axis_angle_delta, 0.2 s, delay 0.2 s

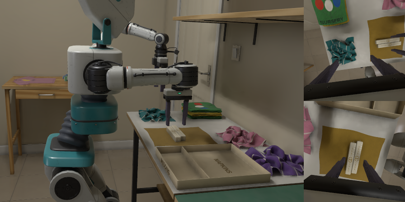R 432 36 70, 0 0 -100, -100 -2 0, 72. L 406 282 198, 0 0 -100, 0 -100 0, 128. Base. Camera -30 -1318 513, 23 94 -23, 97 -23 5

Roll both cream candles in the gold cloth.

right position: -1.7 -2.1 0.7; rotation: -0.04 -0.11 0.99 14.7; gripper: 6.1
left position: 0.0 0.0 0.0
base: 0.0 0.0 0.0
